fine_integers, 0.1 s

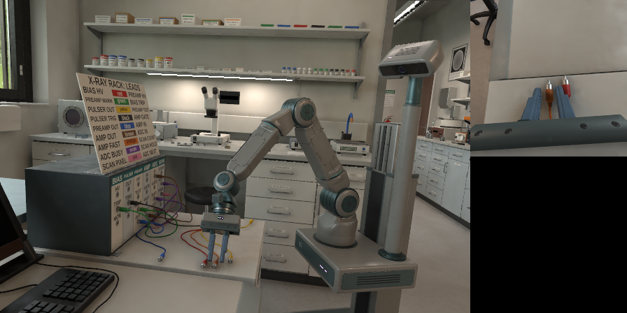R 564 241 24, 20 57 -80, 94 -34 0, 23. Base. Camera 711 1079 439, -21 -97 -15, -98 21 6
56404,24095,2425,-21842,-15379,-7290,2288,0,0,0

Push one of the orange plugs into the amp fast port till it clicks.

56416,24082,1724,-21851,-15371,-7302,2288,2,0,-3
